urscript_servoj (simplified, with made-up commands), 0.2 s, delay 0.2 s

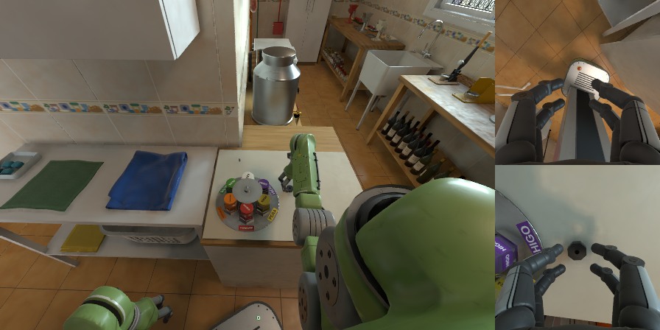R joints 33 -4 69 36 136 125 -153, 470 -447 55, 0 0 -100, -24 -97 0, 41, tips 19 -29 147, 18 29 146, -18 28 146, -18 -28 146. L joints -3 -61 53 121 119 149 -126, 244 188 76, 0 0 -100, 36 -93 0, 40, tips 18 28 147, 18 -28 146, -18 -28 146, -18 28 147. Torso joints 778. Base. Camera 103 -37 754, 61 -30 -74, -45 -89 0
right: servoj([0.5678, -0.0675, 1.1957, 0.6251, 2.3699, 2.1859, -2.6664])
right: rq_move(171)
right: set_thumb([0.019, -0.029, 0.147])
right: set_index([0.018, 0.029, 0.146])
right: set_middle([-0.018, 0.028, 0.146])
right: set_ring([-0.018, -0.028, 0.146])
left: servoj([-0.0596, -1.0581, 0.9252, 2.1079, 2.0826, 2.5925, -2.2026])
left: rq_move(174)
left: set_thumb([0.018, 0.028, 0.147])
left: set_index([0.018, -0.028, 0.146])
left: set_middle([-0.018, -0.028, 0.146])
left: set_ring([-0.018, 0.028, 0.147])
set_torso([0.778])
set_base([0.000, 0.000, 0.0000])

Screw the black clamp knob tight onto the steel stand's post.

right: servoj([0.5666, -0.0399, 1.1345, 0.6968, 2.3293, 2.2537, -2.1945])
right: set_middle([-0.018, 0.029, 0.146])
left: rq_move(175)
left: set_index([0.018, -0.028, 0.147])
left: set_middle([-0.018, -0.028, 0.147])
